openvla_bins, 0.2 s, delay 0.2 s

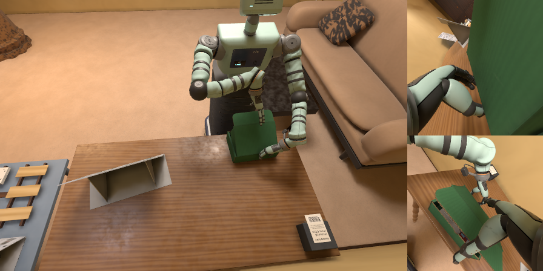R 283 -131 1036, -6 41 91, 30 88 -38, 81, tips 12 -10 103, 22 120 82, 4 128 86. L 346 114 1051, -12 56 82, 96 -16 25, 44, tips 12 -10 104, 17 -67 105, 3 -67 105. Base. Camera 1769, 2 -54 -84

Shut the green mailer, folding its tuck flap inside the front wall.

129 148 134 121 128 126 255 128 128 128 128 128 128 128 128 128 128 128 128 128 128 128 138 128 128 128 128 128 128 128 128 128 128 128 128
